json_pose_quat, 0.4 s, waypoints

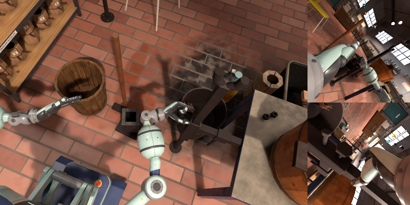R 719 -453 711, -1 -100 5, 99 -1 -14, 44, tips 15 7 124, 15 87 125, 6 44 74, -10 40 66. L 468 46 800, -10 -100 0, -99 10 3, 28, tips 55 -104 75, 26 -140 101, 5 -154 102, -18 -145 97. Camera 291 -354 1719, 39 8 -92, 36 -93 7
{"right": {"position": [0.719, -0.453, 0.711], "rotation": [0.474, 0.455, 0.518, -0.548], "gripper": 0.044, "thumb": [0.015, 0.007, 0.124], "index": [0.015, 0.087, 0.125], "middle": [0.006, 0.044, 0.074], "ring": [-0.010, 0.040, 0.066]}, "left": {"position": [0.468, 0.046, 0.800], "rotation": [0.531, 0.480, -0.517, 0.469], "gripper": 0.028, "thumb": [0.055, -0.104, 0.075], "index": [0.026, -0.140, 0.101], "middle": [0.005, -0.154, 0.102], "ring": [-0.018, -0.145, 0.097]}}

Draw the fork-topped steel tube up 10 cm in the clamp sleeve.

{"right": {"position": [0.719, -0.479, 0.711], "rotation": [0.498, 0.497, 0.492, -0.512], "index": [0.014, 0.087, 0.125], "middle": [0.006, 0.044, 0.073]}, "left": {"position": [0.468, 0.047, 0.800], "gripper": 0.029, "index": [0.027, -0.143, 0.098]}}
